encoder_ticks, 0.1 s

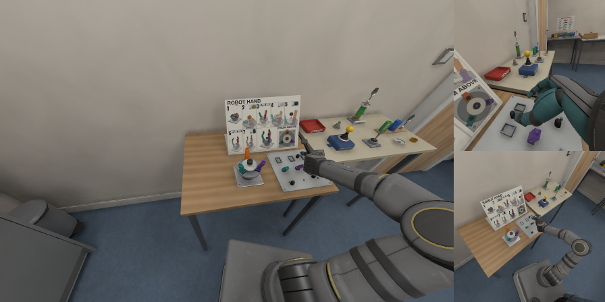R joints 76 35 72 121 -124 39 172, 565 -129 121, 73 23 -64, 30 -95 -1, 25, tips 13 14 105, 12 65 105, 5 36 63. Torso joints 469. Base. Head 9 46. Camera 18 170 635, 69 11 -72, 15 -99 0
2912,2445,2872,3429,642,2495,4007,25,13,14,105,12,65,105,5,36,63,469,0,0,2048,2149,2568

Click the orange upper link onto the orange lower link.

2912,2445,2872,3429,642,2495,4007,24,12,13,104,12,65,105,5,37,62,469,-12,-42,2048,2149,2568
